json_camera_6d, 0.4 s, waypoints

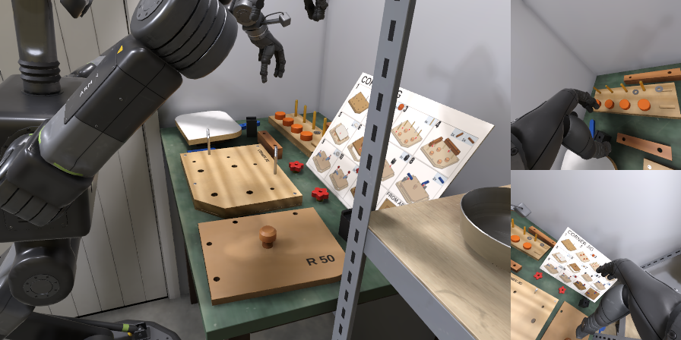R 55 -292 677, -1 88 47, 95 -13 27, 96, tips 15 -12 123, 21 106 124, 4 106 125, -13 107 122, -28 104 102. L 49 -286 1099, -1 88 47, -55 39 -74, 65, tips 15 -7 124, 24 -86 126, 6 -88 125, -10 -40 66, -21 -39 60. Base. Camera 492, 1 -88 -47
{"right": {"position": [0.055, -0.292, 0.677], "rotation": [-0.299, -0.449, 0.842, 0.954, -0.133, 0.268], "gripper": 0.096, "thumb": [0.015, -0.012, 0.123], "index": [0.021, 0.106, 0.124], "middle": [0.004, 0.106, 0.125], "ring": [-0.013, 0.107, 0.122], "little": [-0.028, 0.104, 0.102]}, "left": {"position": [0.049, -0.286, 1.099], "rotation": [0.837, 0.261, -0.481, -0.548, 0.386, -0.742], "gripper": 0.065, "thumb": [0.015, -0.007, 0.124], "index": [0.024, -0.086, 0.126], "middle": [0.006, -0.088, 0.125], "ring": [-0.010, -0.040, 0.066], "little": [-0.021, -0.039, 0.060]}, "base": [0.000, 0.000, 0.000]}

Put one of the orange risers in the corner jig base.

{"right": {"position": [0.055, -0.293, 0.677], "rotation": [-0.300, -0.449, 0.842, 0.954, -0.134, 0.268], "gripper": 0.096, "thumb": [0.015, -0.012, 0.123], "index": [0.021, 0.106, 0.124], "middle": [0.004, 0.106, 0.125], "ring": [-0.013, 0.107, 0.122], "little": [-0.028, 0.104, 0.102]}, "left": {"position": [0.076, -0.273, 1.242], "rotation": [0.950, 0.154, -0.270, -0.311, 0.445, -0.840], "gripper": 0.064, "thumb": [0.015, -0.008, 0.124], "index": [0.024, -0.087, 0.126], "middle": [0.006, -0.086, 0.125], "ring": [-0.010, -0.040, 0.067], "little": [-0.021, -0.039, 0.060]}, "base": [0.000, 0.000, 0.000]}
